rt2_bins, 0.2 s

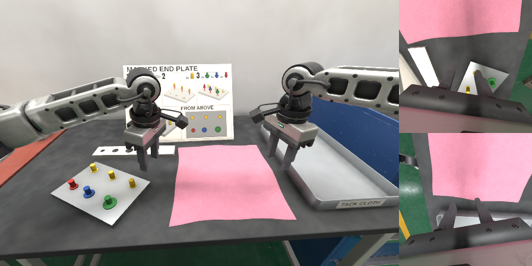R 520 -95 915, -1 0 -100, 82 57 0, 44. L 447 241 903, 1 10 -100, -100 5 0, 44. Base. Camera 127 21 1215, 82 21 -53, 24 -97 0

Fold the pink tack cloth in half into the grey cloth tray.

0 142 128 122 127 126 102 154 139 104 127 121 129 157 153 128 128 128
